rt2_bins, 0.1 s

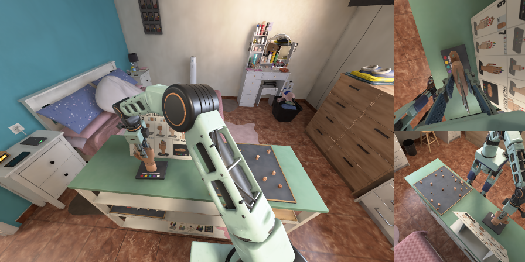R 454 451 997, 8 1 -100, 99 6 8, 31. Base. Camera 5 142 1543, 76 6 -65, 8 -100 0

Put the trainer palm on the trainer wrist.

0 128 128 126 128 128 128 255 128 128 128
